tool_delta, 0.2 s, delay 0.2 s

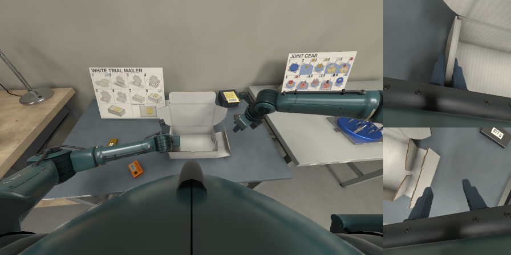R 227 450 387, -3 94 33, 81 -17 56, 55. L -111 565 392, -1 79 62, 100 0 1, 9. Base. Head 0 50. Camera 601, 0 76 64, 100 0 0

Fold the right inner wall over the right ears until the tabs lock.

R485519508492511532495 L497499504500500501499 B500500500
